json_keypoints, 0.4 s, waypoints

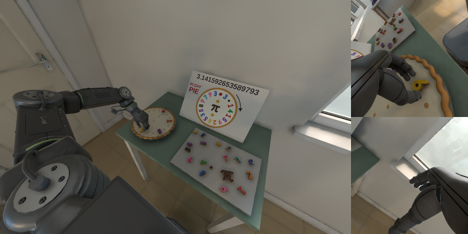R 522 -317 328, 0 0 -100, 100 0 0, 81, tips 13 -10 103, 18 89 104, 3 90 105, -11 90 102, -24 88 86. L 390 457 66, 0 0 -100, -11 99 0, 27, tips 12 -19 105, 20 -59 105, 6 -59 106, -8 -35 52, -18 -34 47. Base. Camera 121 47 582, 59 41 -69, 57 -82 0
{"right": {"points": [521.9, -317.2, 448.0, 471.3, -317.3, 328.1, 571.9, -317.4, 327.9], "thumb": [12.5, -10.4, 103.3], "index": [17.7, 89.0, 104.3], "middle": [3.3, 89.6, 105.3], "ring": [-10.5, 89.9, 102.2], "little": [-23.7, 87.8, 85.8]}, "left": {"points": [390.3, 457.2, 185.9, 387.5, 480.7, 65.9, 392.6, 433.5, 65.9], "thumb": [12.2, -19.2, 104.8], "index": [20.4, -59.3, 105.4], "middle": [5.5, -59.3, 105.5], "ring": [-7.9, -34.8, 51.9], "little": [-18.1, -33.6, 46.7]}, "base": [0.0, 0.0, 0.000]}

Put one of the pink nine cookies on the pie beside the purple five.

{"right": {"points": [521.9, -317.2, 448.1, 471.3, -317.3, 328.2, 571.9, -317.4, 327.9]}, "left": {"points": [392.1, 311.6, 207.5, 391.2, 335.7, 87.5, 393.1, 287.6, 87.5], "thumb": [12.3, -18.7, 104.8], "index": [20.4, -59.6, 105.4], "middle": [5.5, -59.7, 105.5], "ring": [-8.6, -33.8, 55.2], "little": [-18.2, -33.6, 48.9]}, "base": [-0.1, 0.1, 0.000]}
